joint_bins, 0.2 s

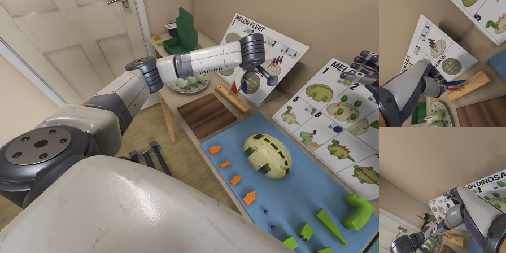R joints 36 46 -22 117 -127 34 -82, 601 -142 349, 30 95 -4, 95 -30 3, 96, tips 15 -12 123, 21 106 124, 4 106 125, -13 107 122, -28 104 102. L joints 72 27 -68 91 35 -80 31, 674 107 161, 19 29 -94, -93 36 -8, 0, tips 15 -37 124, 17 -52 126, 6 -44 72, -10 -40 64, -22 -40 58. Torso joints 618. Base. Camera 111 37 558, 48 30 -83, 53 -85 0

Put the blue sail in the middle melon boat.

127 128 128 128 128 127 128 255 128 128 128 128 128 128 128 128 128 128 128 128 128 128 128 129 145 135 131 139 135 114 0 128 128 128 128 128 128 128 128 128 128 128 128 128 128 128 129 128 128 128
